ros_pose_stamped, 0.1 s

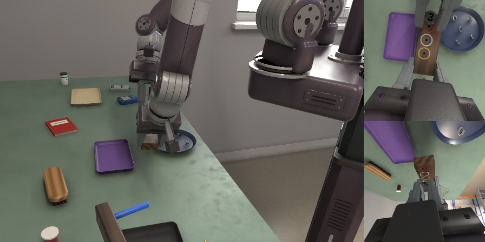R 366 260 154, -29 44 -85, -69 -71 -13, 18. L 316 311 97, 44 -30 -84, -70 -70 -12, 43. Camera -82 858 484, 44 -78 -44, -86 -51 6
right_pose: {position: {x: 0.3665, y: 0.2603, z: 0.1537}, orientation: {x: -0.897, y: 0.345, z: 0.225, w: 0.160}}
right_gripper: {position: 0.0176}
left_pose: {position: {x: 0.3158, y: 0.3111, z: 0.0971}, orientation: {x: 0.881, y: -0.382, z: 0.275, w: 0.052}}
left_gripper: {position: 0.0434}

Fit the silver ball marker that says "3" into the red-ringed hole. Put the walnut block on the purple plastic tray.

right_pose: {position: {x: 0.3672, y: 0.2593, z: 0.1447}, orientation: {x: -0.897, y: 0.345, z: 0.224, w: 0.160}}
right_gripper: {position: 0.0089}
left_pose: {position: {x: 0.3159, y: 0.3113, z: 0.0971}, orientation: {x: 0.881, y: -0.382, z: 0.275, w: 0.052}}
left_gripper: {position: 0.0303}
